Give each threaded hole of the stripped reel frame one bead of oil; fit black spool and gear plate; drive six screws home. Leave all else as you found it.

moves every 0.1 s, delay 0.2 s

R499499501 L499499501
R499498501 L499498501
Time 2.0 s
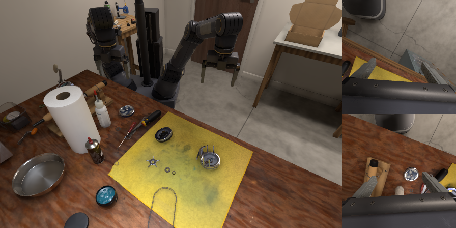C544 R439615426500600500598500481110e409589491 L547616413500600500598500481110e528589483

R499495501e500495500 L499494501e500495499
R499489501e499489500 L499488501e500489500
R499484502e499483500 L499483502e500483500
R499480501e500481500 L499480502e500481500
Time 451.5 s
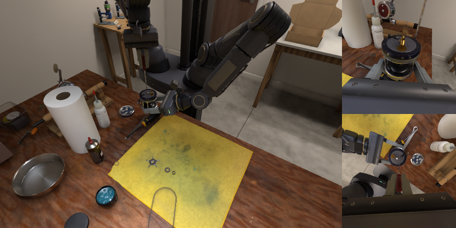C544 R475593408500600500401500486011e443533480 L475635401409534525527501596069e573552400

R500500501
R500503502
R499506502500504499500
R498504502500523499500
R498502501500543500500
R499501502500553501500
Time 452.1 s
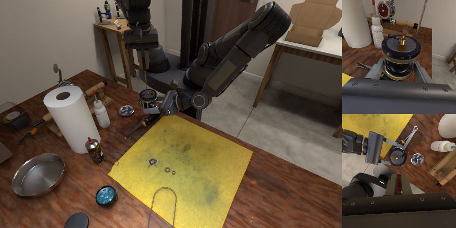C544 R475594408500600500401500488011e443534480 L475635401409534525527501596069e573552400

R498501502500556500500
R498501502500556500500
R498502502500555500500e513495505
R499502503500556501500
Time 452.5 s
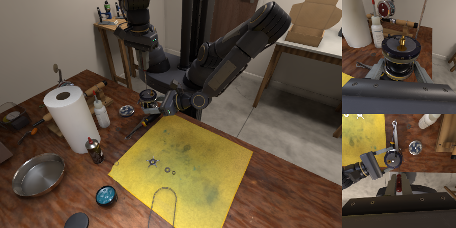C544 R474594408501600500418501557011e446532481 L475635401410534525527501596069e573552400

R499501503500557501500
R499501503500557500500
R499502503500556500500
R500502503500557500500
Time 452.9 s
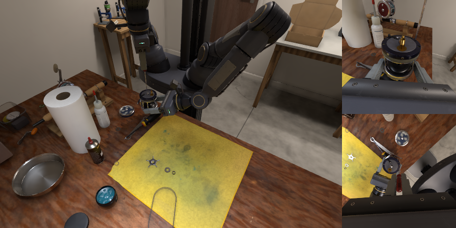C544 R474594408501600500486500599011e451530484 L475635401410535525527501596069e573552400

R500502503500556500500
R500501503500556500500
R501501503501556500500
R501502503501557500500
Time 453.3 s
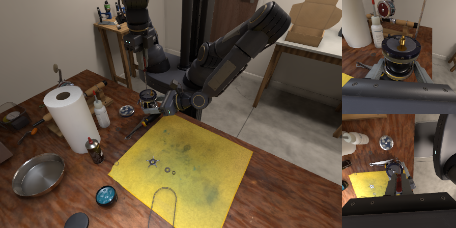C544 R474594409501600499563500577011e455528485 L475635401410534525527501596069e573552400

R501502503501556500500e516499502
R501502502501556500500
R502501502500552500500
R501498502500533500500
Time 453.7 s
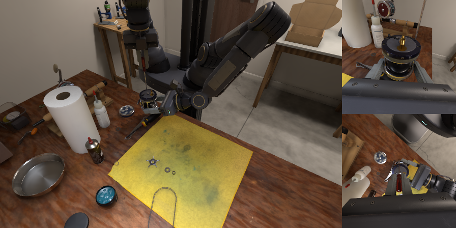C544 R474594409501600500600499505011e461528487 L475635401410535525527501596069e573552400

R500495502500513500500
R499495501
hold
R500499502
